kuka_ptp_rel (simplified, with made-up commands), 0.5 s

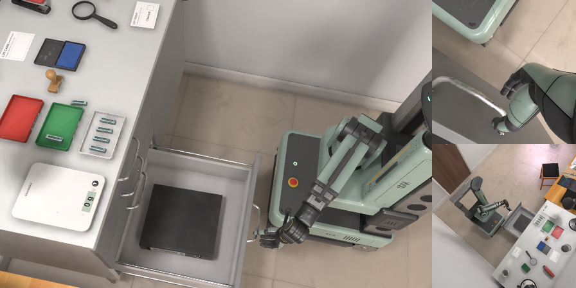R joints -64 79 17 17 -17 -71 -112, 338 368 394, 82 0 -57, -57 0 -82, 46, tips 15 16 124, 21 77 125, 4 77 125, -13 78 122. Torso joints 177. Camera 527 836 2037, 3 -45 -89, -98 -19 6

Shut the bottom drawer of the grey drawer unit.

PTP_REL {A1 5.21, A2 0.48, A3 11.7, A4 11.7, A5 0.27, A6 1.15, A7 -5.16}
GRIP(46.4)
